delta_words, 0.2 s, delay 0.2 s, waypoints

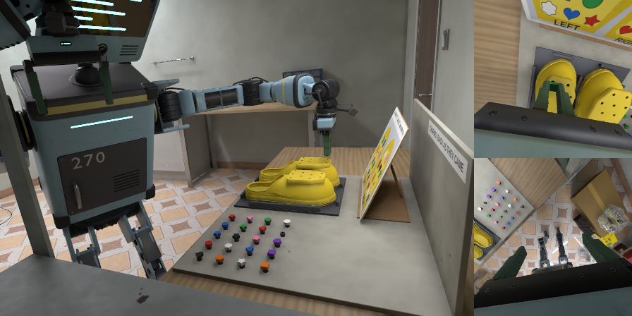R -317 32 608, 0 100 0, -78 0 -62, 110. L 286 303 1036, 1 100 0, -39 0 -92, 15. Base. Camera 440, -3 28 96, 100 10 0

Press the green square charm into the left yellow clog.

R up 1 tipaway 0 L down 13 tipaway 0 close 15 B500500500
